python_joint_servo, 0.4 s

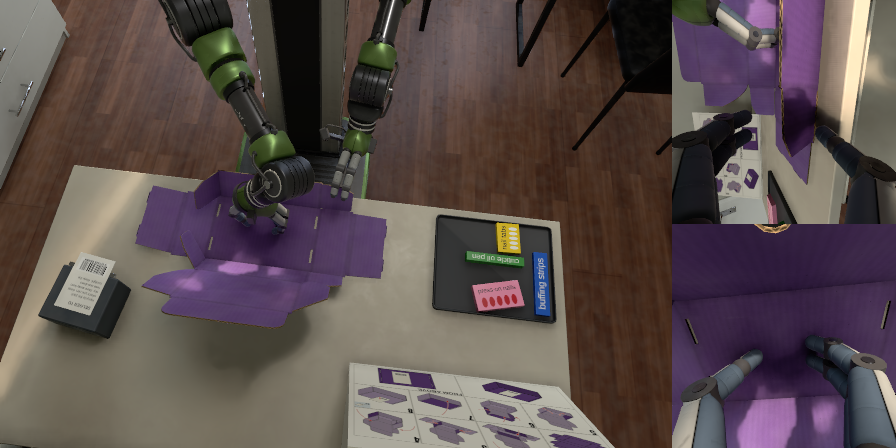R joints -37 20 58 -32 -103 -53, 472 2 28, 0 -1 -100, 0 100 -1, 46, tips 0 -32 145, 12 31 147, -12 31 147. L joints -8 -33 103 1 -45 -3, 389 169 57, 90 -17 -41, -40 8 -91, 70, tips 0 44 146, 12 -43 147, -12 -43 147. Torso joints 757. Base. Camera 879 193 1034, -39 -3 -92, -12 99 2
right.servo_j([-0.646, 0.345, 1.016, -0.558, -1.797, -0.925])
right.gripper.move(0.046)
right.move_thumb(0.000, -0.032, 0.145)
right.move_index(0.012, 0.031, 0.147)
right.move_middle(-0.012, 0.031, 0.147)
left.servo_j([-0.148, -0.573, 1.803, 0.021, -0.780, -0.048])
left.gripper.move(0.070)
left.move_thumb(0.000, 0.044, 0.146)
left.move_index(0.012, -0.043, 0.147)
left.move_middle(-0.012, -0.043, 0.147)
torso.move(0.757)
base.move(0.000, 0.000, 0.000)

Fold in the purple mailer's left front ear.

right.servo_j([-0.644, 0.361, 0.945, -0.553, -1.749, -0.897])
right.gripper.move(0.047)
right.move_thumb(0.000, -0.033, 0.145)
right.move_index(0.012, 0.032, 0.147)
left.servo_j([-0.123, -0.563, 1.799, 0.041, -0.777, -0.093])
